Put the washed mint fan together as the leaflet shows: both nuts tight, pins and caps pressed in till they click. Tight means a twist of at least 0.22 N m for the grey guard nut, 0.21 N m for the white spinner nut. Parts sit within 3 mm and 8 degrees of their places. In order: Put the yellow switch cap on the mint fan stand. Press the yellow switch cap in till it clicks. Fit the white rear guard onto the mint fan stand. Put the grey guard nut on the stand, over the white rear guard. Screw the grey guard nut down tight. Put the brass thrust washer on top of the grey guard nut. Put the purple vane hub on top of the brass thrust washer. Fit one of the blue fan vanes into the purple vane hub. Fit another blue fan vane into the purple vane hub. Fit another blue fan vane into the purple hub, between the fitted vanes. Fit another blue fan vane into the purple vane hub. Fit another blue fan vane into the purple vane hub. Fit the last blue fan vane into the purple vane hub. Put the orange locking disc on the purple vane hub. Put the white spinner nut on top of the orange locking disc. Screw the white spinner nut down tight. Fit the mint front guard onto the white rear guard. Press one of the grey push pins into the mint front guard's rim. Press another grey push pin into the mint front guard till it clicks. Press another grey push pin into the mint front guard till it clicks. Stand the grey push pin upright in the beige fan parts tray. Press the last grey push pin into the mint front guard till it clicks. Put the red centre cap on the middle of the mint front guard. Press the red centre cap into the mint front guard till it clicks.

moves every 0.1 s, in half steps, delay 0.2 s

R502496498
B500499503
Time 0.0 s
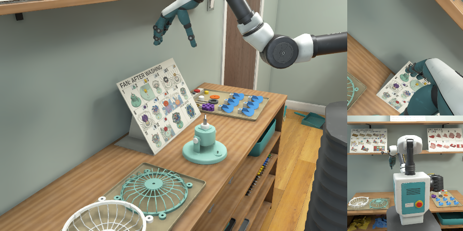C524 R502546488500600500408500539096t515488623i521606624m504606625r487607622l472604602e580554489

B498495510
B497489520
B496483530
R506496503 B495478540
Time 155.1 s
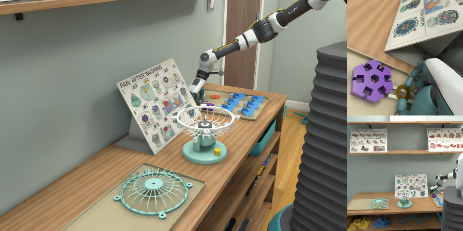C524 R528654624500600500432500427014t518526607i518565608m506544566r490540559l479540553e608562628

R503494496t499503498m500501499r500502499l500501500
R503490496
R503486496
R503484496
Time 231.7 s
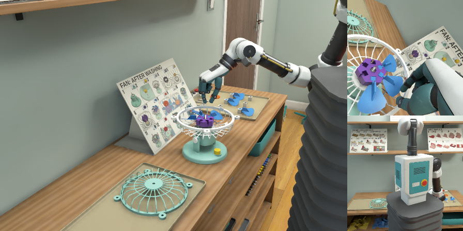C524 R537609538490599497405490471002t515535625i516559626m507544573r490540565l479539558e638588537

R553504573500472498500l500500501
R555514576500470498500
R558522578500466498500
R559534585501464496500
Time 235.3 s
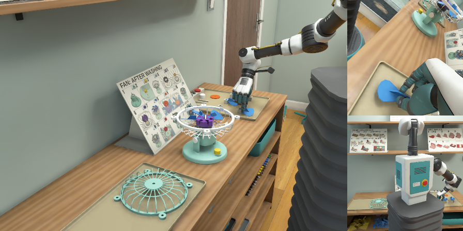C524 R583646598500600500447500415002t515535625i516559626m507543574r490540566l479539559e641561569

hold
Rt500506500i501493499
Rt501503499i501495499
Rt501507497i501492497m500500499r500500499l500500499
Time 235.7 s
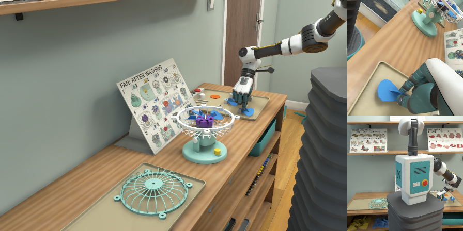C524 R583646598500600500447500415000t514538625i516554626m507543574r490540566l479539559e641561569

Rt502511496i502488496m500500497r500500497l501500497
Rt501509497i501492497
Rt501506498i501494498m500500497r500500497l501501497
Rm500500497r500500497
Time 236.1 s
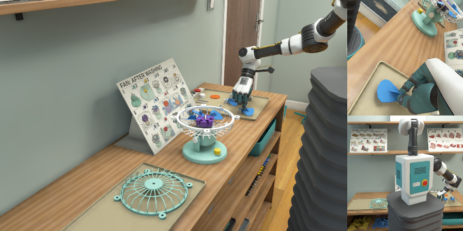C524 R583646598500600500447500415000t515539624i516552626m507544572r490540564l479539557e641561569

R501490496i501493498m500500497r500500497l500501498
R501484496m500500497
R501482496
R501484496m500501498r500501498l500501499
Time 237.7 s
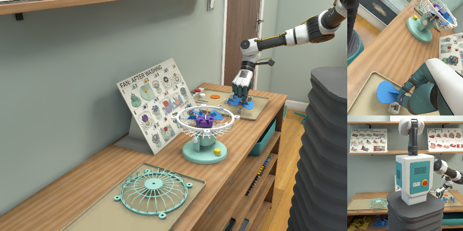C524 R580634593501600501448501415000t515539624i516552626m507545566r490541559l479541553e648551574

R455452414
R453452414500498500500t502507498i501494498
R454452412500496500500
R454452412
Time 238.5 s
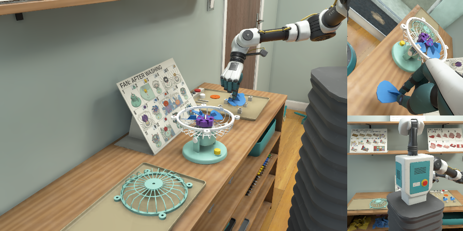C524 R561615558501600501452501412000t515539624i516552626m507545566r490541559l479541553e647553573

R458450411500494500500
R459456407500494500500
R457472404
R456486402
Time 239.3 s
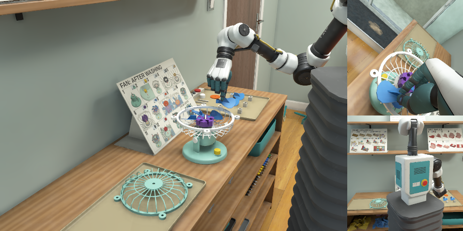C524 R542605520501600500457501409000t515539624i516552626m507545566r490541559l479541553e621588534

R481514452t501506498i501493498
R490516469i501494498
R497522485
R499528494m500500501
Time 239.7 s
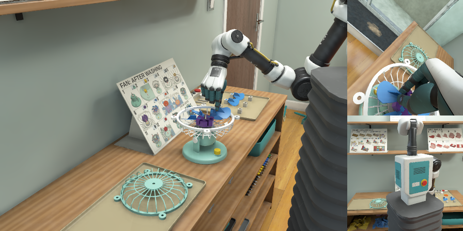C524 R538608509501600501457502409000t515539624i516552626m507545565r490542558l478541553e615591516

R500520498t502508498i501496499
hold
hold
hold
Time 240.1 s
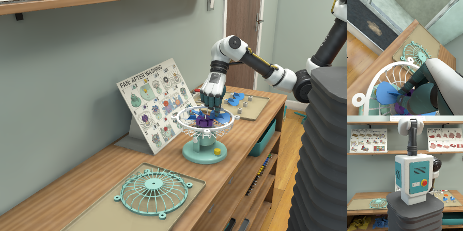C524 R537613509501600501457501410000t515538625i517552626m507545566r490542558l478541553e616592514

hold
hold
R500500498
hold
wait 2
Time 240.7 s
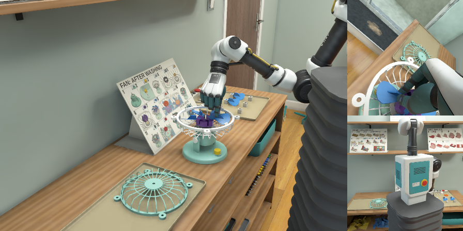C524 R537613509501600501457501410000t515539624i517552626m507545566r490542558l478541553e616592514

R502498500498496502500
R502498502495494503500
R501500504
R500502500
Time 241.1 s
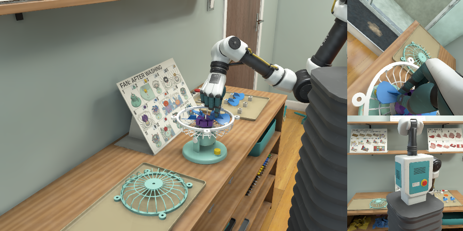C524 R537613509500600499460499408000t515539624i517552626m507545566r490542558l478541553e616592516

R501502496498500500500
R501502496
hold
hold
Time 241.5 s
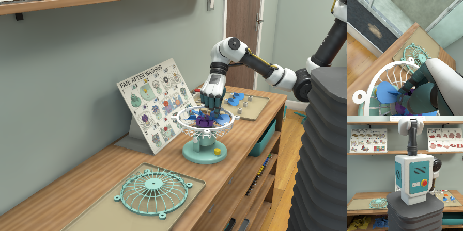C524 R537614509500600498460498408000t515539624i517552626m507545566r490542558l478541553e617592517

hold
R502498500
hold
R500500500502504500500
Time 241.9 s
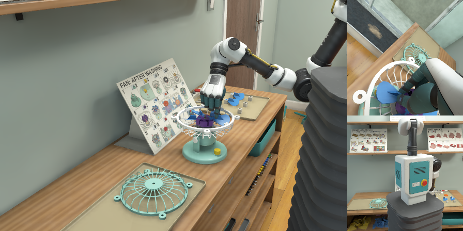C524 R537614509500600498460498408000t515539624i517552626m507545566r490542558l478541553e617592517

R498502498502506500500
R501504496500506500500
R501506494500506500500
R501506496
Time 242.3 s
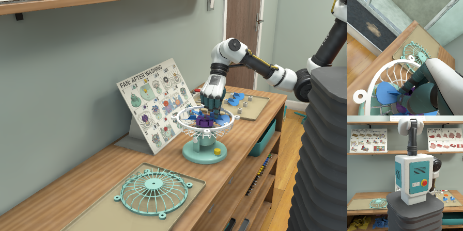C524 R537615509500600499457499410000t515539624i517552626m507545566r490542558l478541553e618592517

R500504498
R500502498
hold
hold
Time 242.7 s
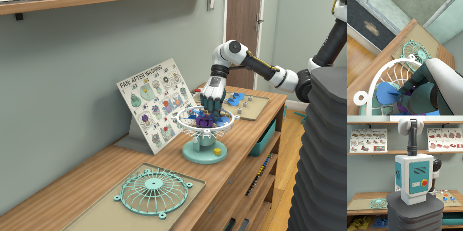C524 R537617509500600499456499410000t515539624i517552626m507545566r490542558l478541553e618592516

hold
Rt501503499i500497499
Rt501500500i500501500
Rt500498500i500502500
Rt500496500i500505501
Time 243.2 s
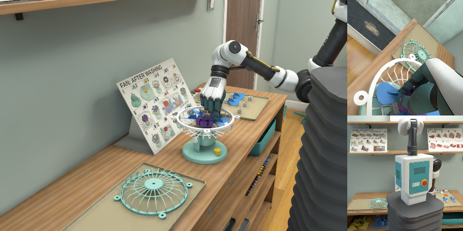C524 R537617509500600499456499410000t515537625i517552626m507545566r490542558l478541553e618592516

Rt500495500i498512501m500500502r500500502l500500501
Rt501495499i498514500m500499505r500499505
Rt501495500i499508500m500499505l501497503
Rt500499500i500500498m500499505r500499504l501498503
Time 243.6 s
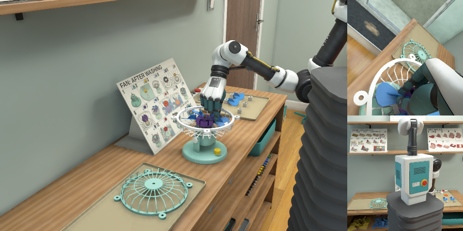C524 R537617509500600499456499410004t515533624i516560627m507544568r490541560l478541554e618592516

Rm500500502r500499503l501499503
Rm500500502r500500502l500500502
R500492498l500500502
R500480498r500500501l500500502
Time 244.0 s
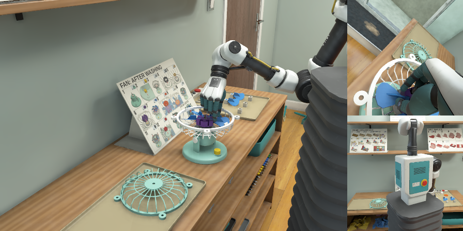C524 R537617509500600499456499410005t515532624i516560626m507543573r490540565l479539558e618592516

R500474498t500501500
R502474498500502502500t500503500
R505478505500508502500
R511484516501520504500
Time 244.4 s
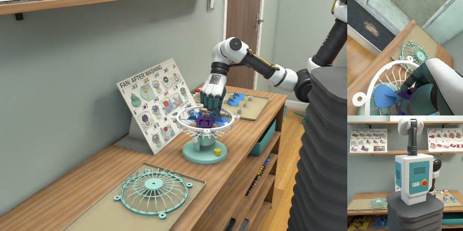C524 R537613509499600499455498411004t515533624i516560626m507543574r490540566l478539560e618592517

R519486530501534504500
R525488541501548504500
R529488550503558505500
R533490553503564505500
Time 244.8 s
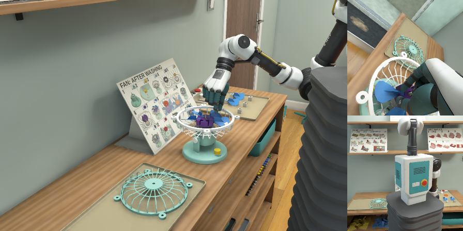C524 R540610515496600500436498423002t515535624i516560626m507543574r490540566l478539560e627592524

R532490555503566505500
R532490555504566503500
R530490555504568503500
R530492555502568502500
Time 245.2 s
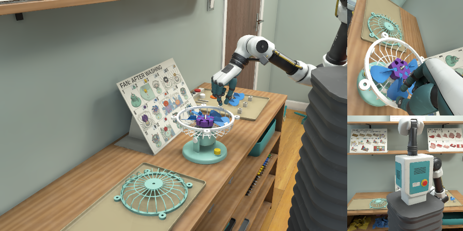C524 R547608528495600504408497461002t515535624i516560626m507543574r490540566l478539560e644591531

R532494557504568501500
R531496559504566501500
R531498559504566501500
R533500559504568499500
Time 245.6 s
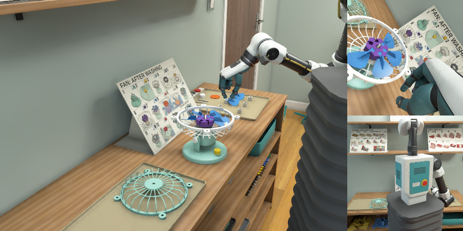C524 R555607541496600508401495514002t515535624i516560626m507543574r490540566l478539560e654590532

R537504562505570497500
R537508564505568497500
R538514566507566497500
R542520567507566497500
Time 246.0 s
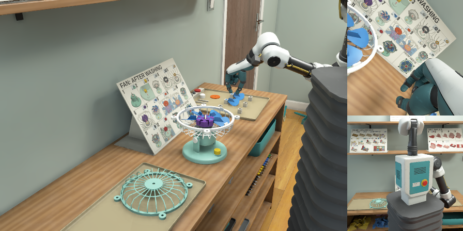C524 R563608555501599511419494558002t515535624i516560626m507543574r490540566l478539560e657589532

R548530570507564495500
R551538575507564493500
R554542582505566493500
R553542585505568493500
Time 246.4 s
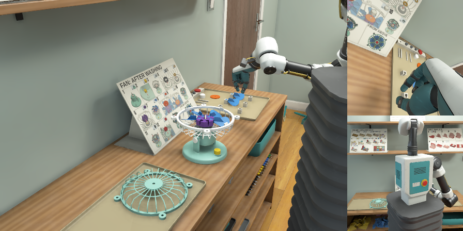C524 R572614568508599513448493585002t515535624i516560626m507543574r490540566l478539560e659586536

R550538589505568493500
R546534588503568493500
R546530590503568493500
R546528588502568492500
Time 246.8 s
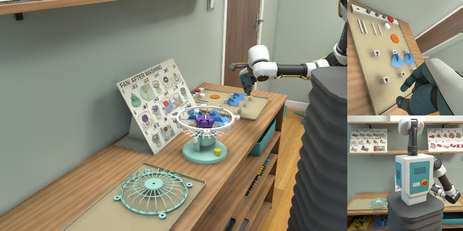C524 R583622586517598509494492599002t515535624i516560626m507543574r490540566l478539560e657581546

R544526588502568492500
R544526590501568494500
R543524584499562494500
R539520575499556494500
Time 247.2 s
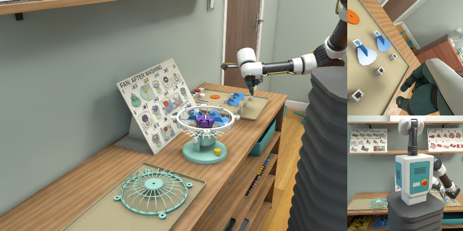C524 R595630607524597497547491588002t515535624i516560626m507543574r490540566l478539560e647577554

R531516559499546496500
R523510541500532498500
R514504523500520498500
R507500507
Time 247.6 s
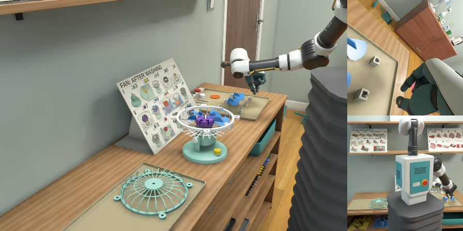C524 R601633619525596489570490570002t515535624i516560626m507543574r490540566l478539560e636574558

hold
hold
hold
B499499501
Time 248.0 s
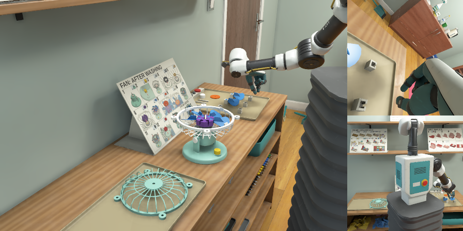C524 R601633619525596488572490569002t515535624i516560626m507543574r490540566l478539560e634574558

B497495504
B495489509
B492483514
B489477519
B487473523
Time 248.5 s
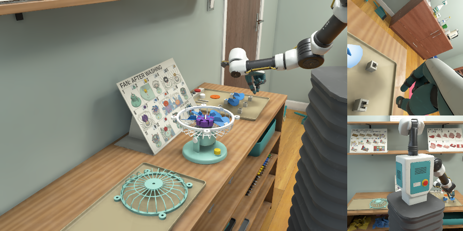C524 R600633622526596489570489571002t515535624i516560626m507543574r490540566l478539560e634574561

B485469526
B484466529
B483464530
B483463531
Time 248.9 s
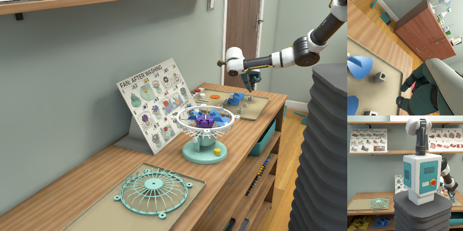C524 R596634630526596491565490575002t515535624i516560626m507543574r490540566l478539560e634574573

B483463530
B484465530
B484467528
B486471525
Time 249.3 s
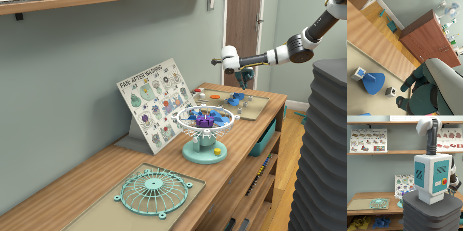C524 R589633640527596493558490581002t515535624i516560626m507543574r490540566l478539560e632574587

B488474521
B490480517
B492485513
B496491508
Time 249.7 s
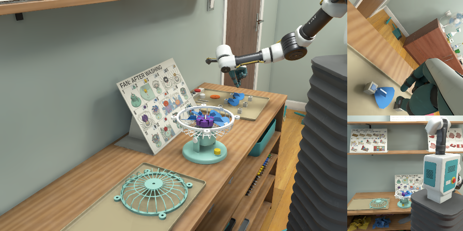C524 R583633648527596495552490585002t515535624i516560626m507543574r490540566l478539560e630574597

hold
hold
hold
hold
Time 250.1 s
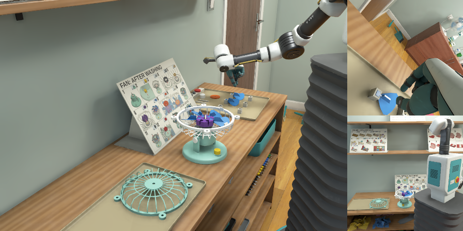C524 R581633649527596495551490586002t515535624i516560626m507543574r490540566l478539560e630574599

hold
R504514503
R504530503
R504536501
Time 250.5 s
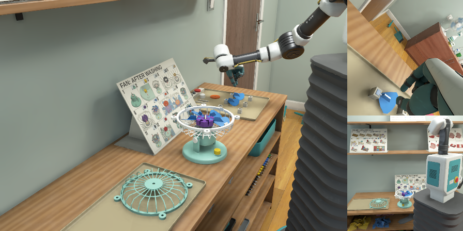C524 R581634649527596495551490586002t515535624i516560626m507543574r490540566l478539560e629574598

R504534499
R502530498
R502524498
R502518498
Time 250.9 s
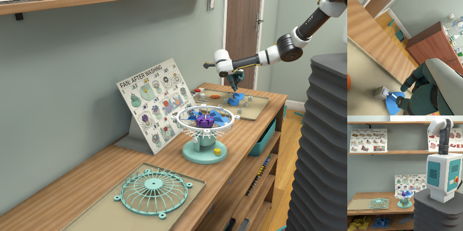C524 R582642650528596495551490586002t515535624i516560626m507543574r490540566l478539560e626576594

R502512498
R500506498
hold
hold
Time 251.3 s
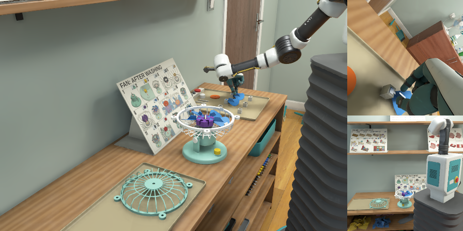C524 R582646650527596495551490586002t515535624i516560626m507543574r490540566l478539560e624577592

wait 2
Rt500505500i500495500
hold
Rt500505500i501494500
Ri501494500
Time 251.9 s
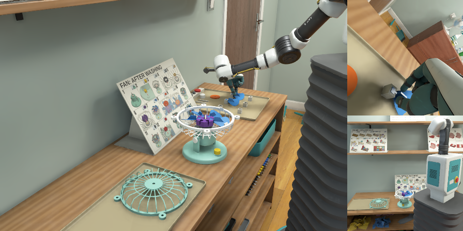C524 R582646650527596495551490586000t515538625i516556626m507543574r490540566l478539560e624577592

Rt500503499i500496499
Rt501508497i501493497m500500498r500500498l501500498
Rt501513495i502489495m500500497r500500497
Rm500500497r500500497l501500497
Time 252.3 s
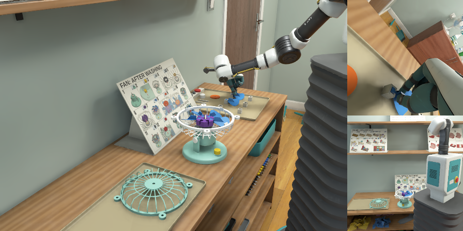C524 R582646650527596495551490586000t515539625i516553626m507543573r490540566l479539559e624577592

Rt501513495i502488495m500500497r500500497
Rm500500497r500500497l501501497
Rm500500497r500500497
hold
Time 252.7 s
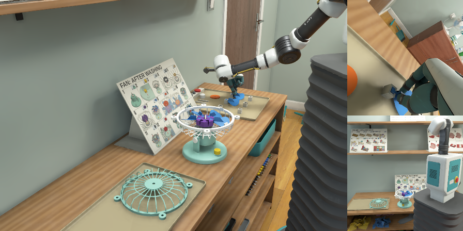C524 R582646650527596495551490586000t515540624i516553625m507544569r490540561l479540555e624577592

Rm500500497r500501497l500500498
R500490498
R500484498m500500497r500501497l500500498
R502480498
R503482496
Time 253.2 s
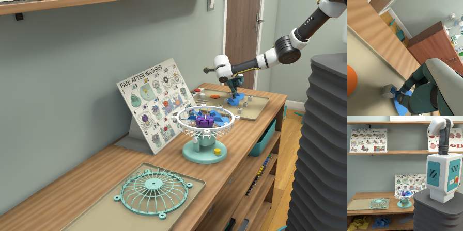C524 R582645650527596495551490586000t515540624i516553625m507544565r490541558l479540553e624577593

Rm500501499r500501499l500501499
R500492498
hold
Rm500501499r499501499l500501500
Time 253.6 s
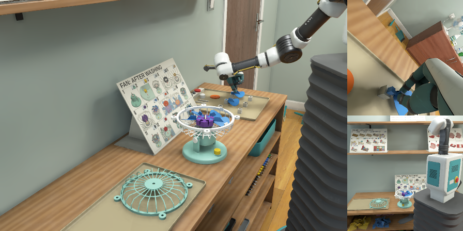C524 R582643650527596495551490586000t515540624i516553625m507545563r490542556l478541551e626577594

hold
hold
hold
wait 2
R500484498
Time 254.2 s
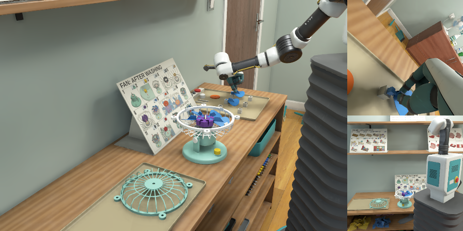C524 R582643650527596495551490586000t515540624i516553625m507546563r490543556l478542551e626576594

R499472496
R498470491500496500500
R497474485500492500500
R491474472500482498500
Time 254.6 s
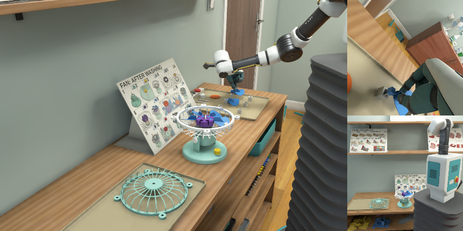C524 R581639649527596496549490587000t515540624i516553625m507546563r490543556l478542551e628576596

R486474457502470498500
R481472439502458500500
R477470430500452500500
R474468426500448500500
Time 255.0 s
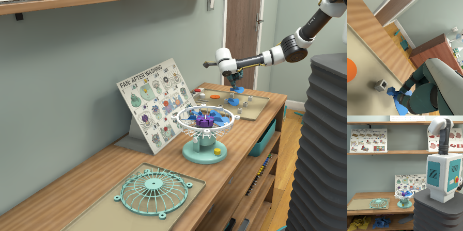C524 R578634642528596503531488594000t515540624i516553625m507546563r490543556l478542551e635578596

R473470428500448500500
R474470426500448500500
R473472428500448500500
R474472426500446500500
